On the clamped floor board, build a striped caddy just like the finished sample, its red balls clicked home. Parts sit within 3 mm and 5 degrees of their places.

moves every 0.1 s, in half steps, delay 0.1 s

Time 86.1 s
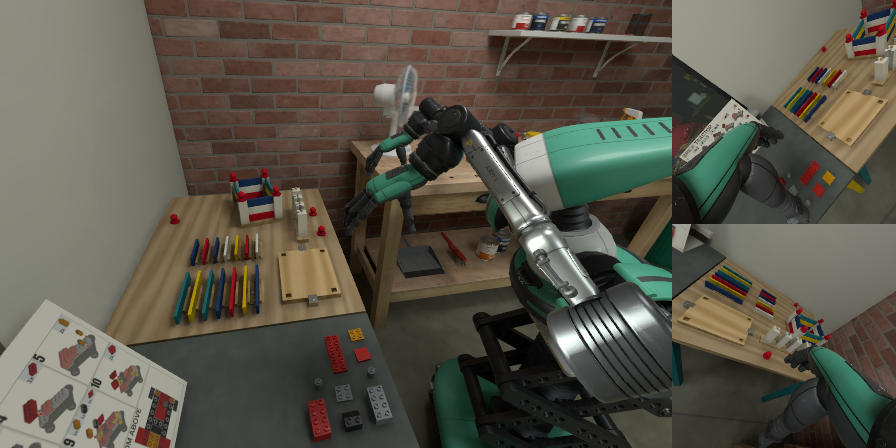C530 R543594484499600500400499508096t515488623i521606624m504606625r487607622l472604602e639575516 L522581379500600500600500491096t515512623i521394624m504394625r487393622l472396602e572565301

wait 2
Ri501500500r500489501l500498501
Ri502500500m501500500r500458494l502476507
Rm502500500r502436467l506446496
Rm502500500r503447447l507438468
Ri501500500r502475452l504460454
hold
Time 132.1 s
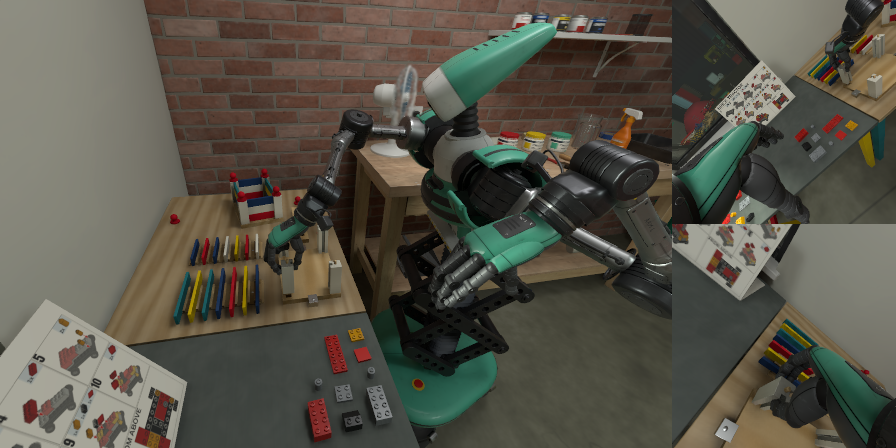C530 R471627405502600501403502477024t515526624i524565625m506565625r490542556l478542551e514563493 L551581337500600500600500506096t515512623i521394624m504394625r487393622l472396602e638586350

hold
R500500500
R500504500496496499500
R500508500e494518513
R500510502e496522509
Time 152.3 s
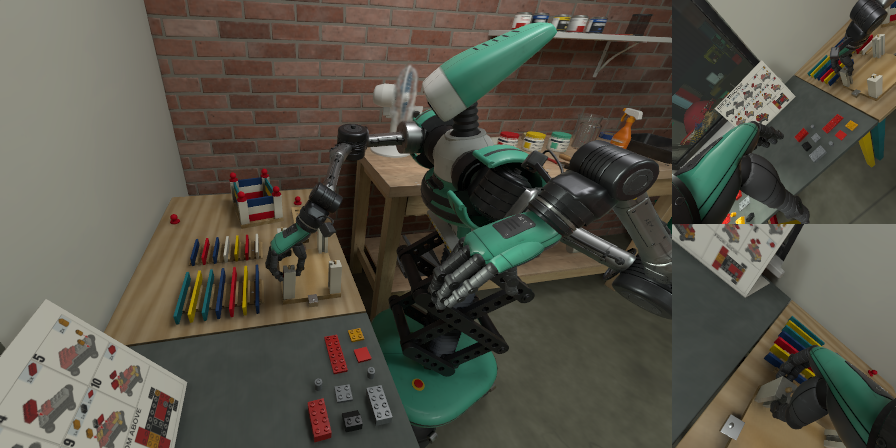C530 R472631405503600499403502475030t514523624i524569625m506569625r490542556l478542551e513574496 L551581337500600500600500506096t515512623i521394624m504394625r487393622l472396602e638586350

R498454500r500499504l500498506
R500474500r500500503
Rr500500502l501499504
Rr500500502
Rr500500502l501500502
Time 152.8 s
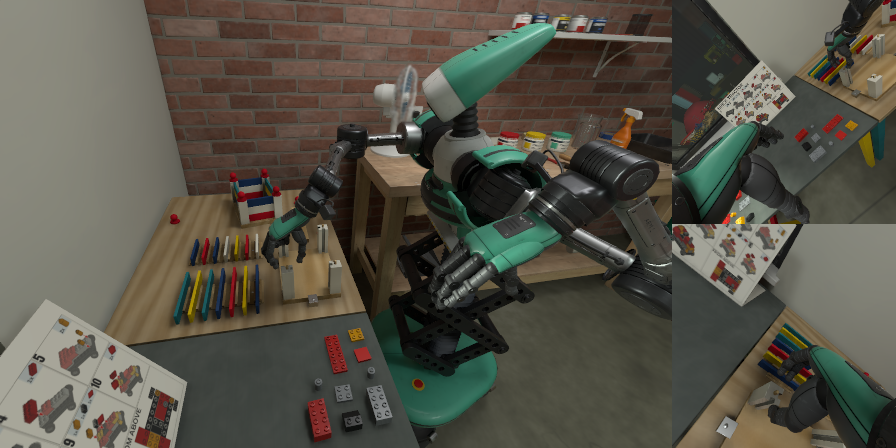C530 R472622405503600499403502475044t515517624i524576626m506576625r490541562l479539558e512573496 L551581337500600500600500506096t515512623i521394624m504394625r487393622l472396602e638586350

Rr500500502 B500500501
Rr500500502l500500501 B503499509
Rr500500502 B509497525
B515496541
B519495553
B522495561
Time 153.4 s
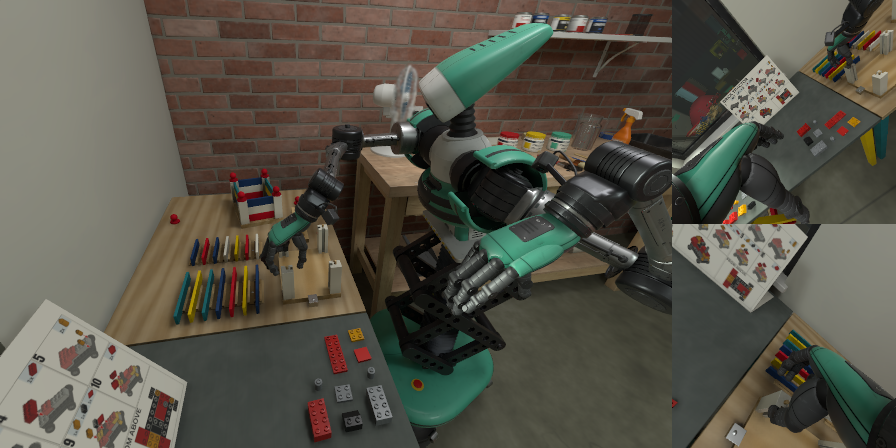C530 R473621394503600499406502466044t515517624i524576626m506576625r490541566l479539560e503573487 L558581334500600500599500515096t515512623i521394624m504394625r487393622l472396602e644586356

B523495565
B521495562
B518495553
B514496540
B508498524
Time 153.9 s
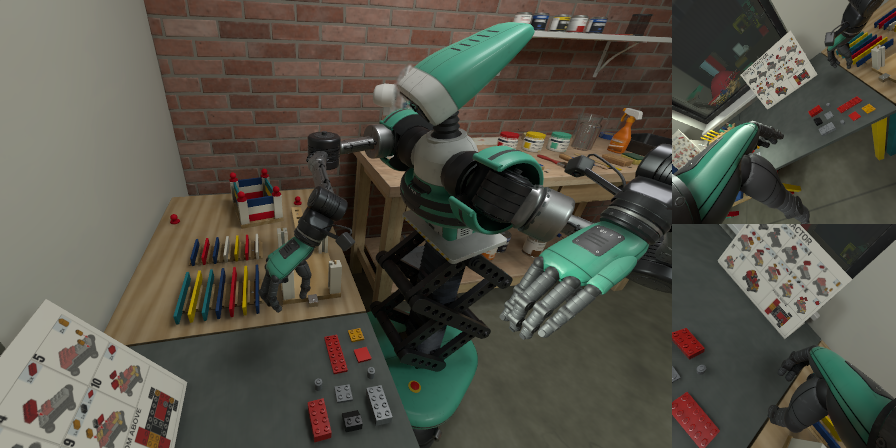C530 R479622368503600500416502447044t515517624i524576626m506576625r490541566l479539560e489573467 L575581328500600500593500536096t515512623i521394624m504394625r487393622l472396602e654586368

hold
hold
hold
hold
hold
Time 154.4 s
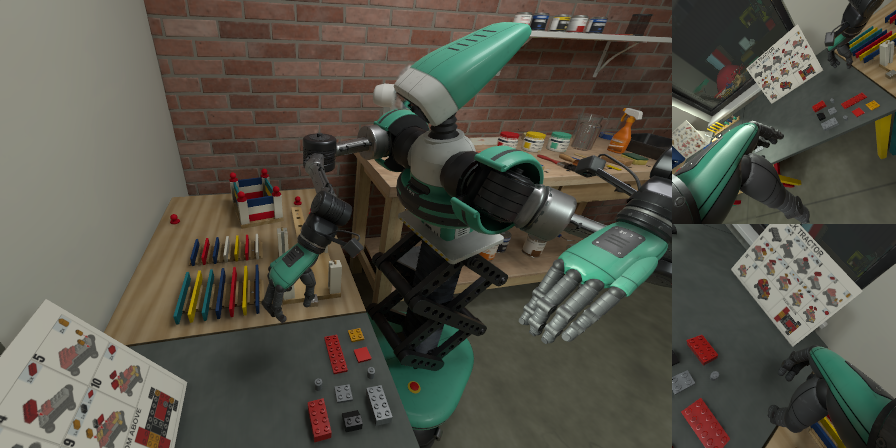C530 R481622365503600500417502444044t515517624i524576626m506576625r490541566l479539560e488573465 L578581328500600500592500539096t515512623i521394624m504394625r487393622l472396602e655586369

hold
hold
hold
R486498522500506502500t500505500i500494500m500495500
R471496546499512506500t500511500i500489500m500489500
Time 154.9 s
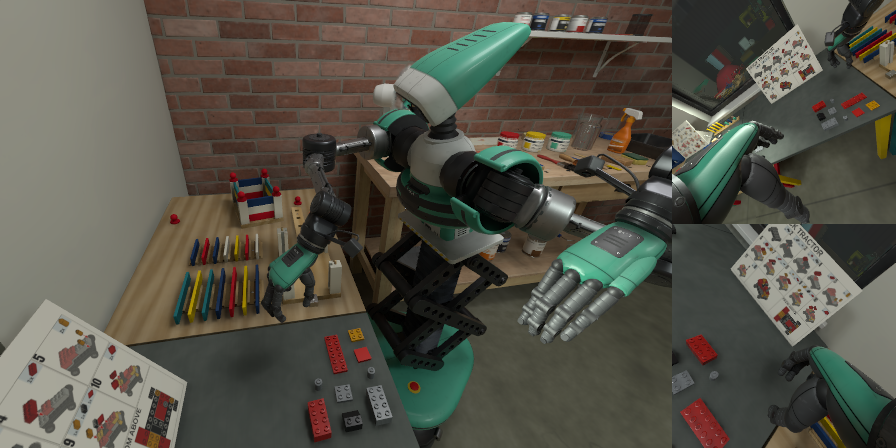C530 R480622365503600500417502444044t515517624i524576626m506576625r490541566l479539560e488573465 L578581328500600500592500539096t515512623i521394624m504394625r487393622l472396602e655586369

R453498572497520510500t500512500i500487500m500488500
R442500590496526512500t500510500i499494500m500495500e465492572
R436504602498528512500t500504500i499495500m500495500e468492578
R434506603498528512500t500499500m500499500e474496579
R434520599498528512500t500503499i500495499m500496499r500500499l500500499e478504576
